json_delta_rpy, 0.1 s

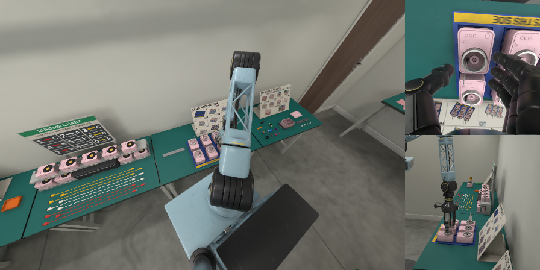R 460 -394 918, 1 -1 -100, 22 98 0, 71, tips 0 -48 176, 30 46 178, 0 46 178, -30 46 178. Camera 1 161 1935, 50 -34 -80, -57 -82 0

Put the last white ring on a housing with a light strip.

{"arm": {"position": {"x": -6.1, "y": -11.1, "z": 15.5}, "grip": 0.59, "thumb": {"thumb_x": 0.0, "thumb_y": -3.3, "thumb_z": 0.0}, "index": {"index_x": 0.0, "index_y": 4.0, "index_z": 0.0}, "middle": {"middle_x": 0.0, "middle_y": 3.9, "middle_z": 0.0}, "ring": {"ring_x": 0.0, "ring_y": 3.4, "ring_z": 0.0}}}
